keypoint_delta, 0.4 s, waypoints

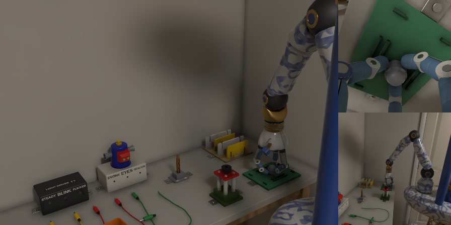R 309 616 1047, 3 100 2, -52 0 85, 25, tips 0 -17 145, 17 8 145, -21 13 146. Camera 639, -1 36 93, 100 4 0

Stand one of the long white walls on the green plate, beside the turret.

R500492500509500485491500513t500487502i506505501m496501500
